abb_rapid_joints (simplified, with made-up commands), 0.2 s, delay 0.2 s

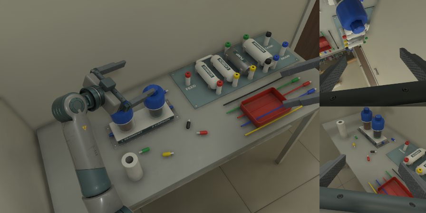R joints 33 37 -8 143 -105 89 16, 498 -146 278, 45 71 -54, 79 -60 -12, 128. L joints 45 33 -5 89 -94 83 -58, 742 252 283, 45 -79 -41, 89 35 30, 128. Torso joints 705. Base. Camera 166 352 893, 57 -16 -80, -39 -92 -9
T_ROB_R: MoveAbsJ [32.8,37.1,-7.7,143.3,-105.1,88.9,16.0], v10, fine, tool0;
T_ROB_R: g_MoveTo 128.0;
T_ROB_L: MoveAbsJ [44.7,32.7,-4.8,88.8,-94.3,82.6,-57.9], v10, fine, tool0;
T_ROB_L: g_MoveTo 128.0;
Set_torso [705.5];
Set_base [0.0,0.0,0.0];

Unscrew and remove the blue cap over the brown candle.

T_ROB_R: MoveAbsJ [32.6,37.1,-7.6,143.2,-105.0,88.8,15.8], v30, fine, tool0;
T_ROB_L: MoveAbsJ [44.8,32.7,-4.8,88.9,-94.4,82.6,-57.8], v30, fine, tool0;
Set_base [-0.5,2.0,0.0];
